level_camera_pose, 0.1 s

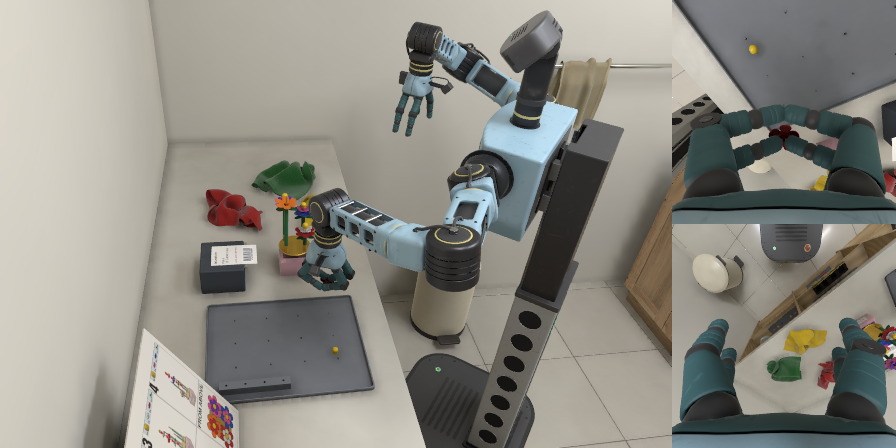R 243 666 1387, 0 100 0, -53 0 -85, 112, tips 19 -66 131, 19 66 131, -19 66 131, -19 -66 131. L 24 883 956, 0 100 -1, -95 0 31, 0, tips 19 6 108, 19 -6 108, -19 -9 108, -19 9 109. Base. Camera 1855, 3 59 81, 100 -6 0
R561667597500600500447500415112t500500500i500500500m500500500r500500500 L506721489500600499405500531000t500500500i500500500m500500500r500500500 B500500500

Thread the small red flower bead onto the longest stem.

L499710500500600500402500522000t500498499i500504497m500506496r500495496
